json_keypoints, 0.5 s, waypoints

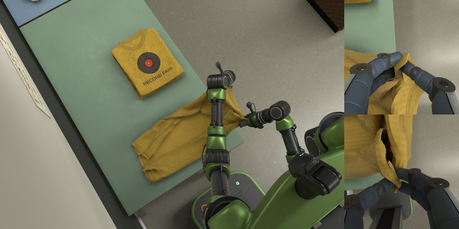R 362 -212 1003, 33 -2 -95, -6 -100 0, 0, tips 0 -17 143, 12 -1 144, -12 0 145. L 596 -229 1007, 32 -6 -95, -20 -98 0, 0, tips 0 5 144, 12 -7 147, -12 -10 145. Base. Camera 155 356 2715, 24 -16 -96, -59 -81 -1
{"right": {"points": [323.3, -209.8, 1116.6, 363.0, -202.5, 1003.2, 361.8, -222.5, 1003.2], "thumb": [0.0, -17.4, 143.0], "index": [11.5, -0.9, 144.3], "middle": [-11.5, 0.4, 144.6]}, "left": {"points": [557.9, -221.4, 1120.9, 594.2, -239.0, 1007.5, 598.3, -219.4, 1007.5], "thumb": [0.0, 5.4, 144.4], "index": [11.5, -7.0, 147.5], "middle": [-11.5, -9.9, 145.0]}, "base": [0.0, 0.0, 0.000]}

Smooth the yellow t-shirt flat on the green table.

{"right": {"points": [323.1, -209.7, 1169.4, 362.8, -202.1, 1055.9, 361.5, -222.6, 1055.9], "thumb": [0.0, -0.1, 135.7], "index": [11.5, -13.9, 136.9], "middle": [-11.5, -13.4, 137.2]}, "left": {"points": [558.2, -222.3, 1173.5, 594.5, -239.8, 1060.0, 598.6, -220.3, 1060.0], "thumb": [0.0, -16.6, 132.2], "index": [11.5, 14.2, 136.7], "middle": [-11.5, 3.9, 139.1]}, "base": [0.1, 0.0, 0.000]}
